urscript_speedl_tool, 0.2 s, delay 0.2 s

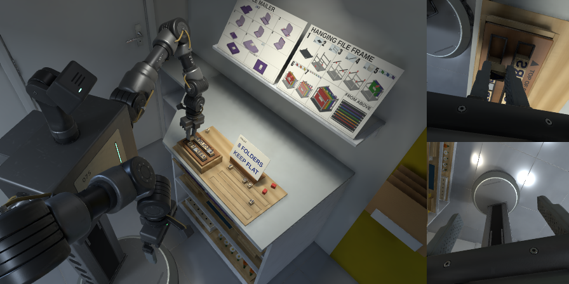R -111 789 372, 0 100 0, -33 0 -94, 110. L -77 1099 1057, -9 99 -8, 78 12 61, 21. Camera 1223, 2 73 68, 100 -3 0

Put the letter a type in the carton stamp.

speedl(in_tool([0.000, 0.000, 0.000, 0.00, 0.00, 0.00]), a=5) # right
rq_move(0) # right
speedl(in_tool([0.005, -0.001, 0.007, 0.00, 0.00, 0.00]), a=5) # left
rq_move(217) # left
